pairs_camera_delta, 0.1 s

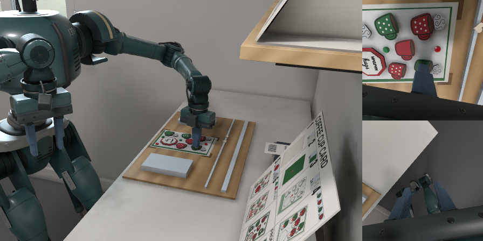R -292 56 780, -4 92 40, -78 22 -59, 45. L 52 78 1237, -4 92 39, 86 23 -46, 0. Base. Camera 588, 3 -92 -39

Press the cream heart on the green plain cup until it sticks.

L: position x=+0 y=+2 z=+1
